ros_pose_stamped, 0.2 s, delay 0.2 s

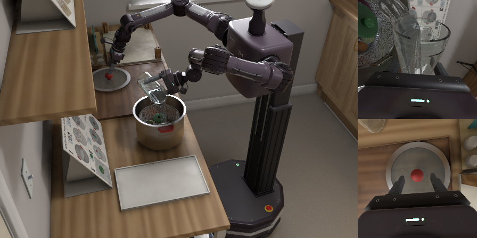R 603 -536 86, 42 -7 -91, -17 -98 0, 70. L 513 -96 218, 91 -24 -34, 33 -8 94, 77. Base. Camera 944 1296 1263, -29 -71 -64, -93 37 1
right_pose: {position: {x: 0.6033, y: -0.5364, z: 0.0857}, orientation: {x: 0.972, y: -0.086, z: 0.217, w: 0.018}}
right_gripper: {position: 0.0696}
left_pose: {position: {x: 0.5135, y: -0.0956, z: 0.2177}, orientation: {x: 0.648, y: 0.500, z: 0.350, w: 0.456}}
left_gripper: {position: 0.0768}
base: {forward: 0.0000, left: 0.0000, turn_left: 0.000}

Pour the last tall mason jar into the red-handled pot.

right_pose: {position: {x: 0.6029, y: -0.5363, z: 0.0860}, orientation: {x: 0.972, y: -0.086, z: 0.217, w: 0.018}}
left_pose: {position: {x: 0.5162, y: -0.0908, z: 0.2196}, orientation: {x: 0.611, y: 0.544, z: 0.320, w: 0.478}}
left_gripper: {position: 0.0667}
base: {forward: -0.0001, left: -0.0001, turn_left: 0.000}
